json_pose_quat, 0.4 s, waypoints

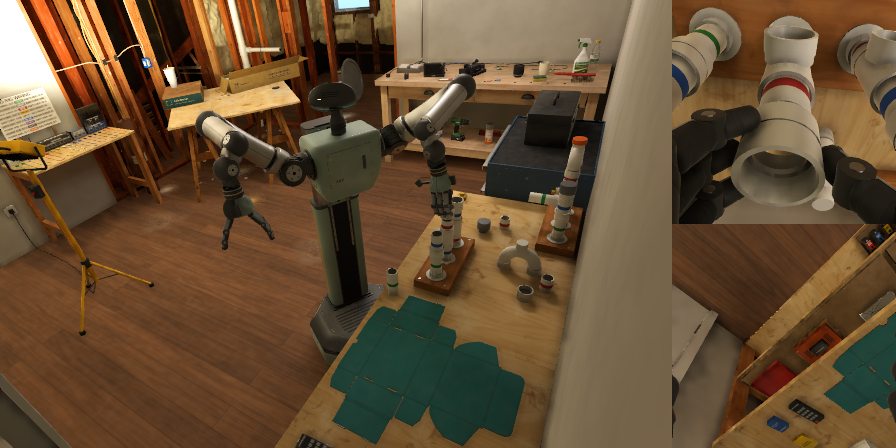R 404 -499 400, 16 -1 -99, 14 99 1, 126, tips 0 -75 145, 23 74 147, 0 74 147, -23 74 147. L 464 226 274, 20 11 -97, -57 82 -3, 44, tips 0 29 144, 23 -23 146, 0 -33 147, -23 -25 146. Base. Camera 1491 -581 1102, -79 28 -55, 41 90 -13
{"right": {"position": [0.404, -0.499, 0.400], "rotation": [0.082, 0.069, 0.994, -0.001], "gripper": 0.126, "thumb": [0.000, -0.075, 0.145], "index": [0.023, 0.074, 0.147], "middle": [0.000, 0.074, 0.147], "ring": [-0.023, 0.074, 0.147]}, "left": {"position": [0.464, 0.226, 0.274], "rotation": [0.114, -0.297, 0.948, 0.022], "gripper": 0.044, "thumb": [0.000, 0.029, 0.144], "index": [0.023, -0.023, 0.146], "middle": [0.000, -0.033, 0.147], "ring": [-0.023, -0.025, 0.146]}, "base": [0.000, 0.000, 0.000]}

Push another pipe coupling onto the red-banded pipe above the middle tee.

{"right": {"position": [0.404, -0.498, 0.401]}, "left": {"position": [0.463, 0.227, 0.264], "gripper": 0.029, "thumb": [0.000, 0.006, 0.136], "index": [0.023, -0.016, 0.144], "middle": [0.000, -0.011, 0.141], "ring": [-0.023, -0.015, 0.144]}}
